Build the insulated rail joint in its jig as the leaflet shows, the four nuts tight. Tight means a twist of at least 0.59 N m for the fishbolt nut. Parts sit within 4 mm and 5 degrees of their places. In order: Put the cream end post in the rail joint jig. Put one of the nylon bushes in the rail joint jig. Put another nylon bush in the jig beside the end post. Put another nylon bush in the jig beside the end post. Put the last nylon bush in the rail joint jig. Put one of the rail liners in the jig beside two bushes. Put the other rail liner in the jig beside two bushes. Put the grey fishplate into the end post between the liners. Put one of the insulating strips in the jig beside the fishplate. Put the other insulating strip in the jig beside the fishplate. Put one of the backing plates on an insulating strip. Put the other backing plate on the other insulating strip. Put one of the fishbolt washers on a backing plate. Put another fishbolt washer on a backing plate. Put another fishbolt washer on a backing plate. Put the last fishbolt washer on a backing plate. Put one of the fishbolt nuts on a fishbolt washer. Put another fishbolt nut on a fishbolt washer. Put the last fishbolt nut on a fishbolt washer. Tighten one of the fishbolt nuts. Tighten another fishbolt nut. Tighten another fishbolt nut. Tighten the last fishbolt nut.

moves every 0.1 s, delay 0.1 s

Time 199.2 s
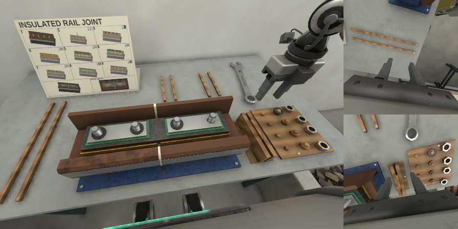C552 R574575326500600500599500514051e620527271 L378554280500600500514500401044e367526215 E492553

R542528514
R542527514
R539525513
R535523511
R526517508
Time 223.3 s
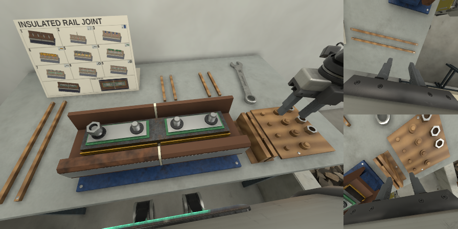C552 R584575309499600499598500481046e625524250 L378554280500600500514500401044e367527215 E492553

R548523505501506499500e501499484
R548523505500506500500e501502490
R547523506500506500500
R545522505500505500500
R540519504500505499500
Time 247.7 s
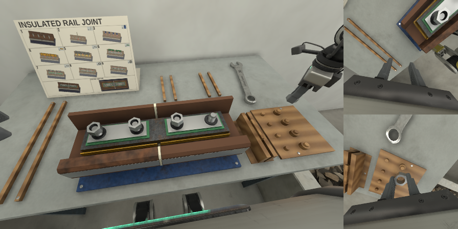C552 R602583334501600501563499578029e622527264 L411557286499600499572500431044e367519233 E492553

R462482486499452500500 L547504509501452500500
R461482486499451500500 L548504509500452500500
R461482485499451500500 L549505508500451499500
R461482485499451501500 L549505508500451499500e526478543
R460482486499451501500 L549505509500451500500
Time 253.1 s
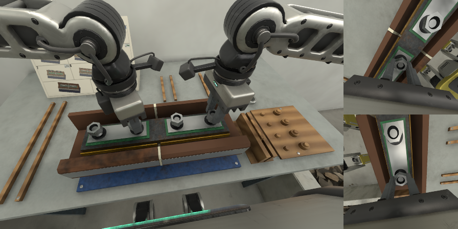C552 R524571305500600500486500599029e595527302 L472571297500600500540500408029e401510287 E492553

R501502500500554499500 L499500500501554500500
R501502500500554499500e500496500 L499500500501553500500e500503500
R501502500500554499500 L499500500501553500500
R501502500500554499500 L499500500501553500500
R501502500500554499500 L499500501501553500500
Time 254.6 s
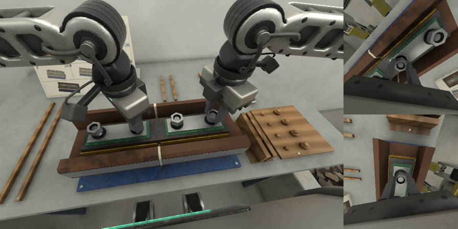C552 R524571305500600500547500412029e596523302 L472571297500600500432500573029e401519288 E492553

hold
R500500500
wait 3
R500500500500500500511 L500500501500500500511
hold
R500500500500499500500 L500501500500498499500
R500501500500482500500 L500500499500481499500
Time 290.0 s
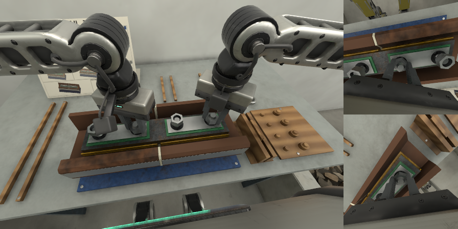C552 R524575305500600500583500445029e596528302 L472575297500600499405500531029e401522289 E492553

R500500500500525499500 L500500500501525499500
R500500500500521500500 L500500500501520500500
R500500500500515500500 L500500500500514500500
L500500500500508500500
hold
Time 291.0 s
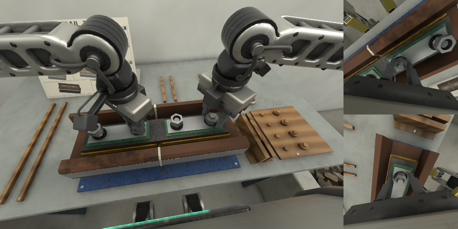C552 R524575305500600500559500419042e596528302 L472575297501600500420500560030e400522288 E492553

hold
hold
R500500500500498500500 L500499500500499500500
R500498500500491500500 L501497499500492500500
R500495500500482500500 L501495500500484500500
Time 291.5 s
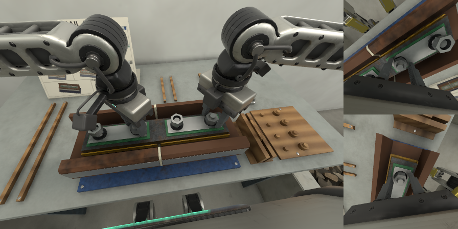C552 R524575305500600500561500421042e596528302 L472575297501600500420500560042e400522288 E492553

R499494500500473500500 L500495500500474500500
R500494500500465500500 L500495500500465500500
R500495500500456500500 L500495500500456500500e500490499
R499494500500450500500 L499493500499449500500
R498492500500447500500 L498491500499447500500
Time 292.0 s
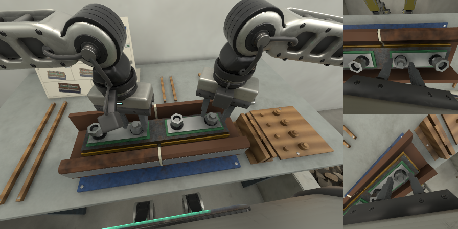C552 R524572305500600500596500473042e596527302 L472572297500600501400500500042e400519288 E492553

R496490500500446499500e495494505 L496490500500447500500
R495490499500446499500 L496489499500446500500
R496489499500446500500 L496489499500446500500
R496489499499446500500 L496489499500447500500
R494491499499447500500 L495490499500447500500e494486493
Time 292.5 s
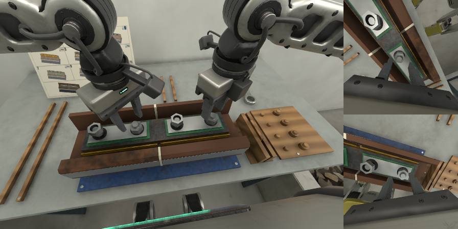C552 R522566304500600500574499568042e593526304 L470566297500600500447500415042e399514286 E492553

R490495499500447500500e491490505 L490495498500446500500e490487490
R486499498500446500500e489489507 L485499498500446500500
R484500498500446500500 L483500498500447500500
R484501498500447500500 L484500498500447500500
R484500498500447500500e485498508 L484500497500446500500
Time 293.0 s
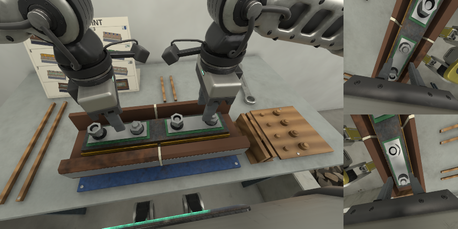C552 R516564303500600500481500598042e587523308 L463564296500600500544500410042e394508281 E492553

R484500498500446500500e485491507 L484500497500446500500e488495486
R485500498500446500500e486495506 L486500498500447500500e489492487
R487500498500447500500 L487500498500447500500e491493488
R488501498500447500500 L487500498500447500500e491496488
R488500499500446500500 L487500498500447500500e492496488
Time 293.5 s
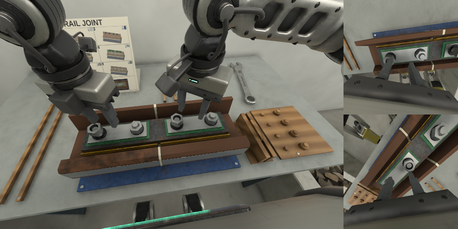C552 R507564302500600500407500536042e578522311 L455564294500600500599500489042e387506273 E492553

R488500498500446500500e488494504 L488500498499447500500e492496488
R489500498500447500500e489492503 L489500499500446500500e493497489
R491499499500447500500e491498503 L491500499500446500500e495495490
R494500500500449500500 L494500499500449500500
R496500499500455500500 L496500499500456500500
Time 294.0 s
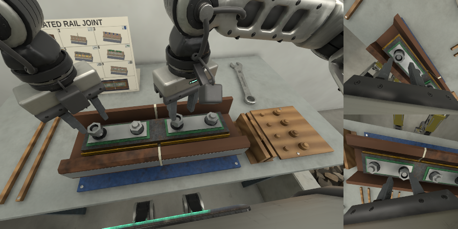C552 R502564301500600500419500441042e572521314 L450564293500600500562500579042e383503267 E492553

R496500499500463500500 L496500499500464500500
R495500499500473500500 L495500499500473500500
R496500499500482500500 L495500500500482500500
R498500500500491500500 L497500500500491500500
hold
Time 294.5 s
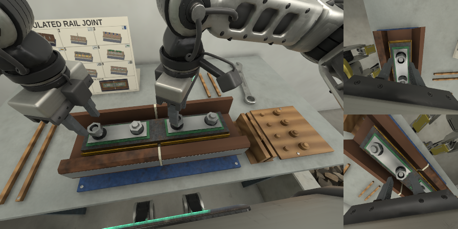C552 R500564301500600500462500408042e569523314 L447564293500600501513499599042e381502264 E492553

hold
R500505500 L501505500499500500500
R499510500 L501510500
R500512500500500499500 L501512501
R500512500 L500512500
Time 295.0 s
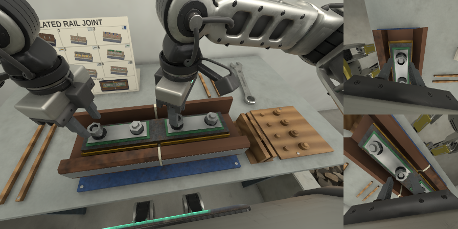C552 R499567301500600500462500407042e569525314 L447567293500600500512500599042e381503265 E492553

R500511500 L500511500500500501500
R500509500 L500509500
R500505500 L501505500
R500502500 L500502500
hold
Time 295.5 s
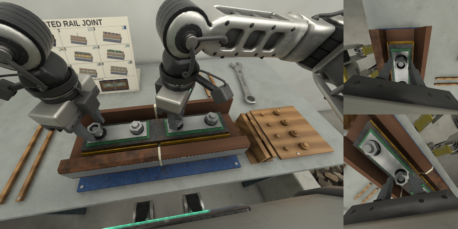C552 R499571301500600500462500407042e569527315 L448571293499600500512501599042e382505266 E492553

hold
R500500500500500500460 L500500500500500500460
R500500500500500500460 L500500500500500500460
R500500500500500500462 L500500500500500500471
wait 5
R500500500500523500500 L500500500500523500500e499498499
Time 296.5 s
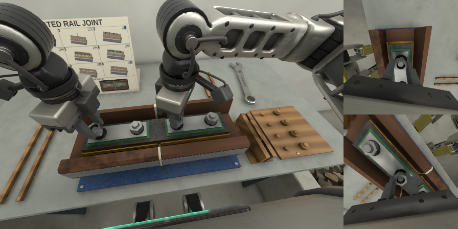C552 R499571301500600500463500407029e569527315 L447571293499600500512500599029e382505267 E492553

R500500500500545500500 L500500500500545499500
R500500500500552500500 L500500500500552499500
R500500500501553500500 L500500500499553500500
R500500500501554500500e501494500 L500500500499553500500e500505502
R500500500500553500500 L500500500499553499500
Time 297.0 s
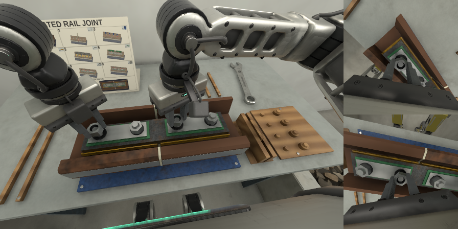C552 R499572301500600500410500456029e569527315 L447572293499600500575501566029e381507267 E492553

R500500500501553500500 L500500500499554499500
R500500500501553500500 L500500500499554500500e500502501
R500500500500553500500 L500500500499553500500
R500500500501554500500 L500500500499553500500
R500500500501554500500 L500500500499553500500
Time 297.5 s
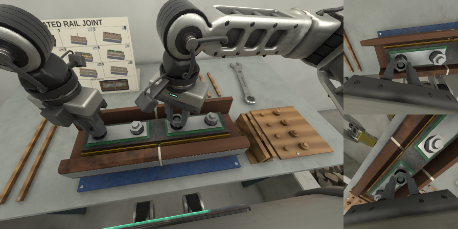C552 R499572301500600500415500552029e570525314 L447572293500600500596500472029e381510267 E492553

R500500500500553500500 L500500500499553500500e500502501
R500500500500553500500 L500500500499553500500
R500501501501553500500 L501500500499554500500
R500501501501553500500e500495500 L501500500499554500500
R500501501501554500500 L501500500499553500500
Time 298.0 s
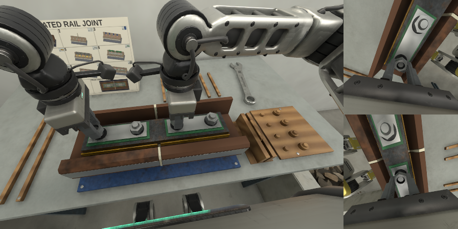C552 R499572301500600500498500600029e570524314 L447572293500600500527500404029e380512267 E492553

R500501501501554500500 L501500500499553500500
R500501501500553500500 L501500500499554500500
R500501501501553500500e500494500 L501500500499554500500e500502500
R500501501501554500500 L501500499499553500500
R500501501500554500500 L500500499499553500500
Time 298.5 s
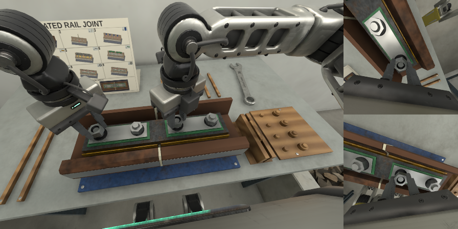C552 R499572301500600500584500555029e570522314 L447572293500600500433500426029e380515268 E492553

R500501501500553500500 L500500499499554500500e502503502
R500501501500553500500 L500500499499554500500
R500501501500554500500 L500500499499553500500
R500501501500554500500 L500501499499553501500e501501502
R500501501500550500500 L500501499499550501500
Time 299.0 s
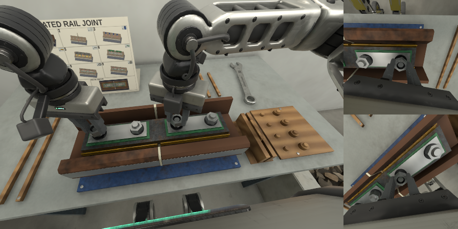C552 R499572301500600500591500458029e570520314 L447572293500600500401500516029e380517268 E492553

R500501501500531500500 L500500499499531500500
R500501501500511500500 L500500499500511501500
hold
hold
R500500500500500500500
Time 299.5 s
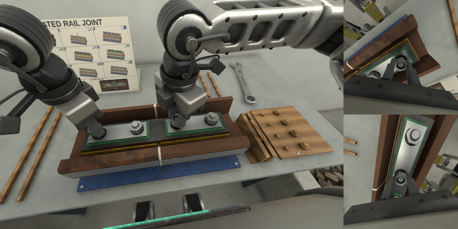C552 R499572301500600500561500421029e570519314 L447572293500600500420500560029e380517268 E492553

hold
hold
hold
R500500500500500500511 L500500499499500500511
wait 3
R500500500500498500500 L500500501500498501500
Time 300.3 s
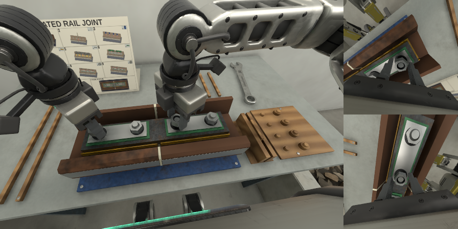C552 R499572301500600500561500420040e570519314 L447572293500600499420501561040e380517268 E492553

R500500500500481500500 L500500501500481501500
R500501500500460500500 L500500500500460500500
R500501500500449499500 L500500500501450500500
R500500500500447499500 L500500500501447500500e499495498
R500500501500447500500 L500500500500447500500
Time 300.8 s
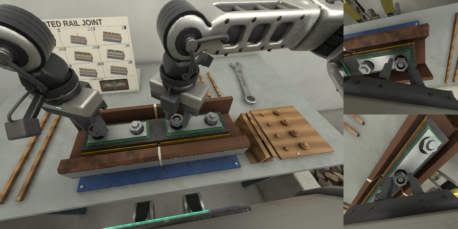C552 R499572301500600500591500459040e570520314 L447572293500600500401500516040e380517268 E492553

R500500500500447500500 L500500500500447500500
R500500500500447500500 L500500500500447500500e500496499
R500500500500447500500 L500500500500447500500
R500500500500447500500 L500500500500446500500
R500500500499446500500 L500500500500446500500e501494499
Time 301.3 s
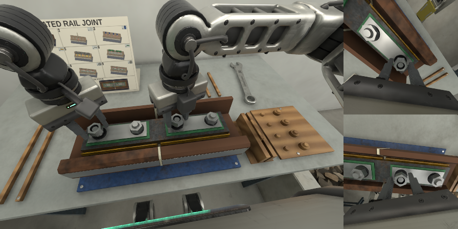C552 R499572301500600500584499555040e570523314 L447572293500600500434500425040e380514268 E492553

R500500500499446500500 L500500500500447500500
R500500500500447500500 L500500500500447501500
R500500500500447500500e500499500 L500500500500447501500
R500500500500447500500 L500500500500447500500
R500500500500447500500 L500500500500447500500
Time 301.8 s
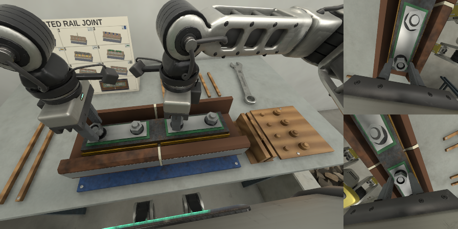C552 R499572301500600500498500600040e570524314 L447572293499600499528500404040e381512268 E492553

R500500500500447500500 L500500500500446500500e501495499
R500500500500446500500 L500500500501446501500
R500500500500446500500 L500500499501447501500
R500500500500447500500 L500500500500447500500e501495499
R500500500500447500500 L500500500500447500500
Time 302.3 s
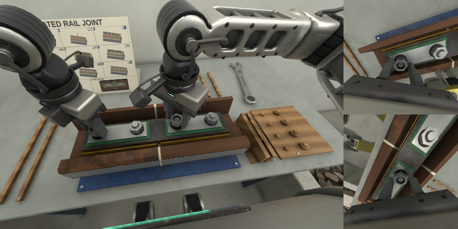C552 R499572301500600501414500551040e570526314 L447572293499600500596501473040e381510267 E492553

R500500500500447499500 L500500500500447500500
R500500500500447499500 L500500500500447500500
R500500500499447500500 L500500500500446500500e501494499
R500500500499447500500 L500500500500446501500
R500500500500447500500 L500500500500447501500
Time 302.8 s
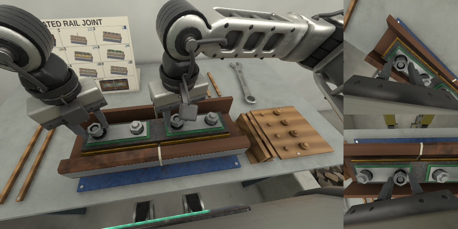C552 R499572301500600500411500455040e569527314 L448572293500600499574500567040e381508267 E492553

R500500500500448500500 L500500500500449500500
R500500500500464500500 L500500500500465500500e501495499
L500500500500486500500
hold
R500500500500500500460 L500500500500500500460
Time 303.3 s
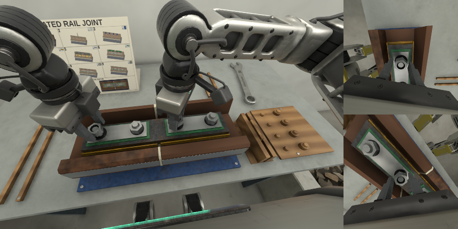C552 R499572301500600500462500407040e569528314 L447572293500600499512501599040e382506266 E492553

hold
hold
hold
R500500500500502500500 L500500500500502500500
R500500500500518500500 L500500500500518500500
R501500500500539500500 L500500500500539500500
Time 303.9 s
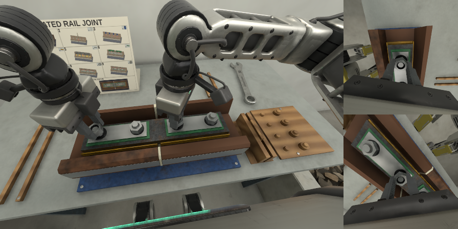C552 R499572301500600500461500408029e569528314 L447572293500600499513501599029e382506266 E492553

R501500500500550500500e501494500 L500500500500550500500
R500500500500553500500 L500500500500553500500e499503500
R500500500500554500500 L500500500500554500500
R500500500500553500500 L500500500500554500500
R500500500500553500500 L500500500500553499500
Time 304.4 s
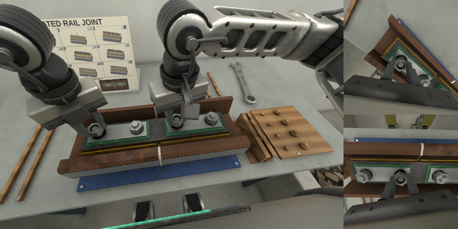C552 R499572301500600500404500471029e570526314 L447572293499600500585501553029e381508267 E492553

R500500500500553500500 L500500500499553500500e499503501
R500500500500553500500 L500501500499553500500
R500500500500554500500 L500501500499553499500
R500500500500554500500 L500501500499553500500e500503501
R500500500500553500500 L500501500499554500500
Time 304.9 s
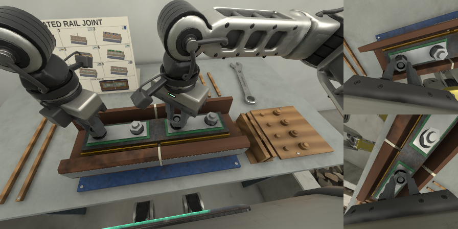C552 R499572301500600500424500565029e570525314 L447572293500600500590500457029e381511267 E492553

R500500500500553500500 L500501500499554499500
R500500500500554500500 L500501500499553500500e500502501
R500500500500554500500 L500501500499553500500
R500500500500553500500 L501501500499553499500
R500501501500553500500 L501501500499553500500
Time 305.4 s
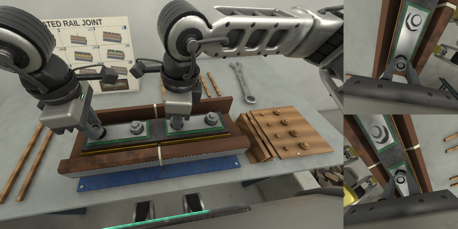C552 R499572301500600500515500599029e570524314 L447572293499600500512500401029e380512267 E492553

R500501501500553500500 L500501500499554500500e500503501
R500501501500553500500 L500501500499554500500
R500501501500554500500 L500501499499553500500
R500501501500554500500e500493499 L500501499499553500500
R500501501500553500500 L500501499499554500500e500501500
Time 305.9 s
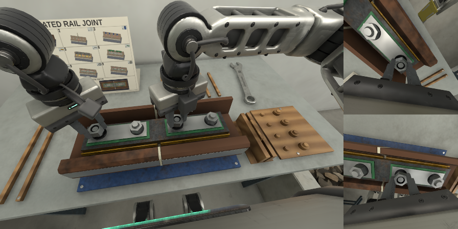C552 R499572301500600500592500540029e570523314 L447572293500600501422500437029e380515268 E492553

R500501501500553500500 L500501499499554500500
R500501501500554500500 L500501499499553500500
R500501501500554500500 L500501499499553501500
R500501501501552500500 L500501499499552501500e501502502
R500501501500535500500 L500501499499535501500
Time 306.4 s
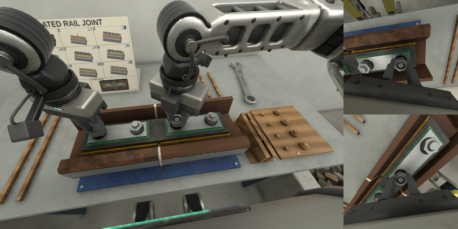C552 R499572301500600500583500444029e570520314 L447572293500600501405500532029e380517268 E492553

R500501501500514500500 L500501499499514501500
hold
hold
R500500501500500500511 L500501499499500501511
hold
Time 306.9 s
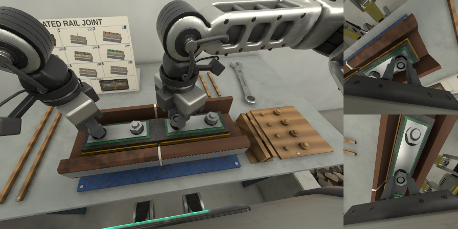C552 R499572301500600500561500421029e570519314 L447572293500600500420500560029e380517268 E492553

hold
hold
R501501500500498500500 L500499501500498500500
R500501500500482500500 L500499501500482500500
R500500499500461500500 L500500500500461500500
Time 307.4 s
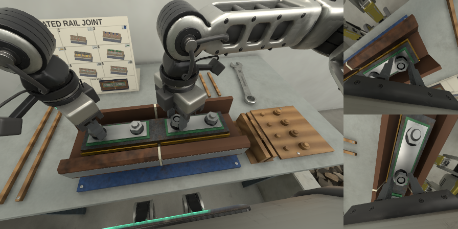C552 R499572301500600500562500421040e570519314 L447572293500600499420500559040e380517268 E492553

R500500500500449500500 L500500500500449500500e500495499
R500500500500447500500 L500500500500447500500
R500500500500447500500 L500500500500447501500
R500500500500446500500 L500500500500447501500
R500500500500446500500 L500500500500447500500e501494499
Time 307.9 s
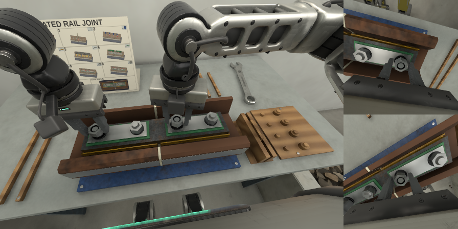C552 R499573301500600500600500498040e570522314 L447573293500600499403499476040e380516268 E492553

R500500500500447500500 L500500500500446500500
R500500500500447500500 L500500500501446500500
R500500500500447500500 L500500500501447500500
R500500500500447500500 L500500500500447500500
R500500500500447500500 L500500500500447500500e500495499
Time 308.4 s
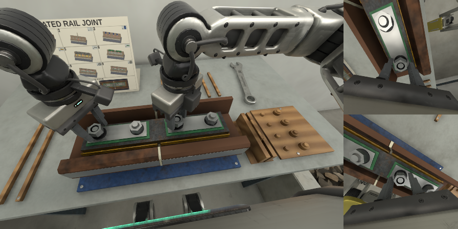C552 R499573301500600500555500583040e570524314 L447572293500600500469500405040e380514268 E492553

R500500500500446500500 L500500500500447500500
R500500500500446500500 L500500500500447500500
R500500500500447500500 L500500500500446500500e501494499
R500500500500447500500 L500500500500446501500
R500500500500447500500 L500500500500447501500
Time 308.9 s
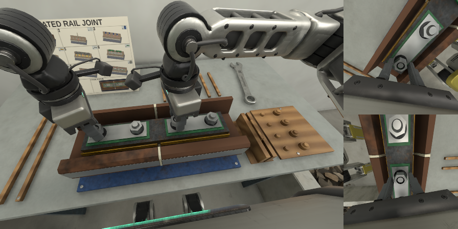C552 R499572301500600500459500591040e570525314 L447573293500600500564500423040e380511267 E492553

R500500500500447499500e499500501 L500500500500447500500
R500500500500447499500 L500500500500447500500
R500500500500447500500 L500500500500447500500
R500500500499446500500 L500500500500447500500e501493498
R500500500499446500500 L500500500500446501500
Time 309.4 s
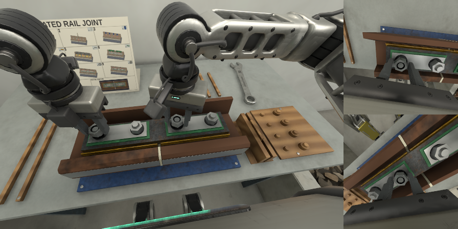C552 R499573301500600501401500514040e570527314 L447573293500600499599500512040e381510267 E492553

R500500500500447500500 L500500500500446501500
R500500500500447500500 L500500500501447500500
R500500500500447500500 L500500500501447500500
R500500500500448500500e500498500 L500500500500448500500e503494500
R500500500500465500500 L500500500499465500500
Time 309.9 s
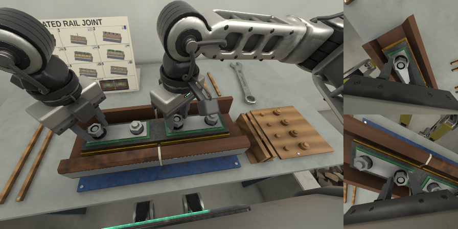C552 R499572301500600500435500424040e569528314 L447572293500600500542500591040e381507267 E492553

R500500500500486500500 L500500500500486500500
hold
R500500500500500500460 L500500500500500500460
hold
hold
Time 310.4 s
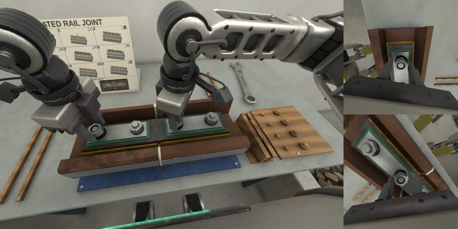C552 R499572301500600500463500407029e570528314 L447573293500600500512500599036e382506266 E492553

hold
R500500501500502500500 L500500500500502500500
R500500501500518500500 L500500500500519500500
R500500501501540500500 L500500500500539500500
R500500500501551500500 L500500500500550500500
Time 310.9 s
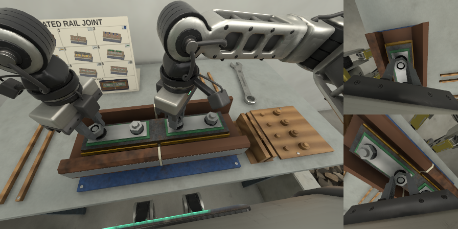C552 R499573301500600500446500416029e570528314 L447573293500600500531500595029e381507267 E492553

R500500500500553500500 L500500500500553500500
R500500501500553500500 L500500500500553500500e500503501
R500500501501554500500 L500500500500553500500
R500500501500554500500 L500500500499554500500
R500500501500553500500 L500500500499554500500e500502501
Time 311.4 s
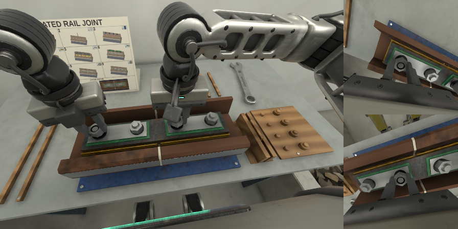C552 R499573301500600500400500501029e570527314 L447573293500600500597500526029e381509267 E492553

R500501501501553500500 L500500500500553500500
R500501501500554500500 L500500500499553500500
R500501501500554500500e500495500 L500500500499553500500
R500501501501553500500 L500500500499553500500
R500501501500553500500 L500500500499554500500
